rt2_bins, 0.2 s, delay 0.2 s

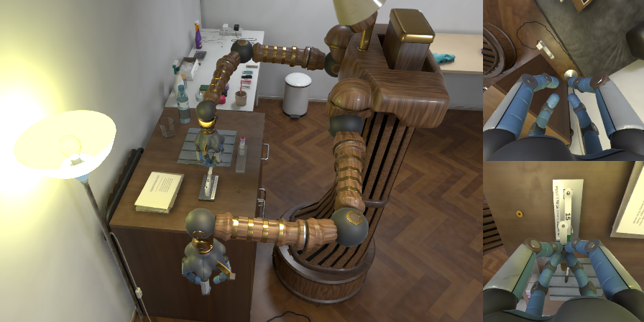R 618 171 959, -2 1 -100, 74 -67 -2, 12, tips 0 -15 177, 16 1 177, 1 16 177, -15 -1 177. L 502 780 1017, 0 0 -100, -17 99 0, 33, tips 0 26 179, 26 0 179, 0 -26 178, -27 0 179. Base. Camera 311 1361 2062, 10 -74 -67, -99 -14 0

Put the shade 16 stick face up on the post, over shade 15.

0 130 137 125 128 128 128 255 128 128 128 128 128 128 128 128 128 128 128 128 128 128 128 128 128 128 212 128 128 128 128 128 128 128 128 128 128 128 128 128 128 128
